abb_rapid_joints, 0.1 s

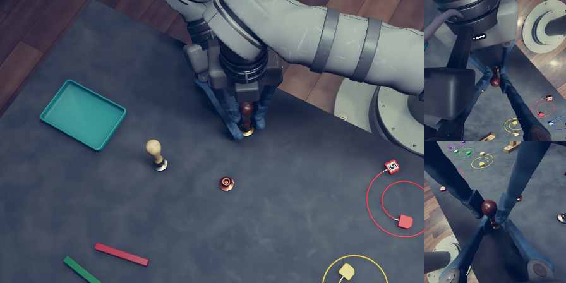R joints 48 15 -53 58 110 -71 -49, 631 26 19, 7 76 -64, 100 -9 0, 23. L joints 66 5 -65 58 97 -117 -32, 630 26 81, 0 0 -100, -89 46 0, 19. Camera 840 388 945, -14 -36 -92, -86 50 -6
T_ROB_R: MoveAbsJ [47.9,15.4,-52.7,58.0,109.7,-70.6,-49.4], vmax, fine, tool0;
T_ROB_R: g_MoveTo 23.3;
T_ROB_L: MoveAbsJ [65.9,5.2,-64.8,58.0,96.8,-116.9,-32.2], vmax, fine, tool0;
T_ROB_L: g_MoveTo 19.2;

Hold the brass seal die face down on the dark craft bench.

T_ROB_R: MoveAbsJ [47.8,15.2,-52.7,57.7,109.7,-70.6,-49.7], vmax, fine, tool0;
T_ROB_R: g_MoveTo 21.5;
T_ROB_L: MoveAbsJ [65.1,4.9,-63.3,58.1,95.7,-117.7,-68.4], vmax, fine, tool0;
T_ROB_L: g_MoveTo 0.0;
